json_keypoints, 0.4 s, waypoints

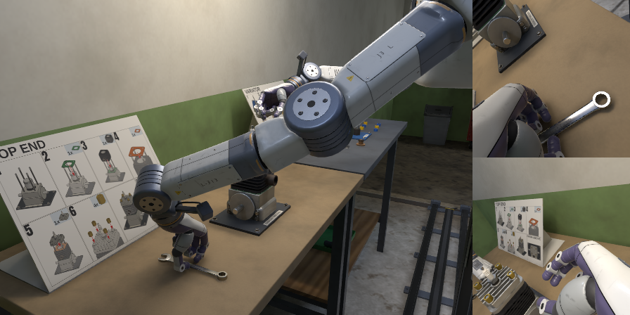R 490 -161 251, -8 82 -57, 100 9 0, 22, tips 15 28 125, 23 66 126, 7 65 125, -10 40 66, -22 39 59. L 566 302 -2, 3 12 -99, 22 97 12, 11, tips 17 -29 106, 18 -66 107, 6 -44 74, -10 -41 66, -21 -39 60. Base. Camera 269 975 469, 26 -92 -29, -96 -28 0
{"right": {"points": [499.5, -259.5, 319.7, 469.4, -163.2, 251.4, 511.5, -159.3, 251.5], "thumb": [15.1, 28.1, 124.6], "index": [23.3, 65.7, 125.5], "middle": [6.6, 65.0, 125.4], "ring": [-10.0, 40.1, 65.7], "little": [-21.7, 39.2, 59.4]}, "left": {"points": [563.1, 288.1, 117.3, 569.8, 317.2, 0.1, 563.0, 287.3, -3.7], "thumb": [17.1, -28.6, 106.2], "index": [17.6, -65.5, 107.4], "middle": [5.9, -43.6, 73.9], "ring": [-10.0, -40.7, 65.9], "little": [-21.5, -39.1, 59.5]}, "base": [0.0, 0.0, 0.000]}

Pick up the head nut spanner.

{"right": {"points": [499.2, -259.2, 319.8, 469.3, -162.9, 251.5, 511.1, -159.0, 251.6], "thumb": [15.3, 28.8, 124.3], "index": [23.8, 65.5, 125.6], "middle": [6.6, 64.3, 124.9], "ring": [-10.0, 40.1, 66.0], "little": [-21.5, 39.2, 59.4]}, "left": {"points": [562.8, 288.4, 117.0, 568.9, 314.2, -0.6, 563.6, 291.2, -3.5], "thumb": [17.1, -33.6, 106.2], "index": [17.6, -60.5, 107.5], "middle": [5.9, -43.6, 74.1], "ring": [-10.0, -40.8, 66.0], "little": [-20.7, -39.0, 58.7]}, "base": [0.0, -0.2, 0.000]}
